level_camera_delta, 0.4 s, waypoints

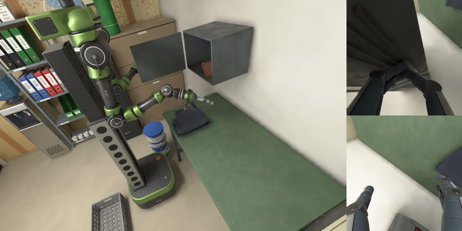R 77 594 785, 66 74 11, -67 51 54, 126, tips 0 -75 145, 12 74 147, -12 74 147. L -170 519 1288, 86 -9 -49, 33 84 43, 0, tips 0 4 144, 12 -4 146, -12 -6 146. Base. Camera 935, -12 63 77, 98 18 0

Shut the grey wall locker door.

R500500499t500500500i500500500m500500500 L518499455493490508500t500499500i500502500m500500500 B500500500
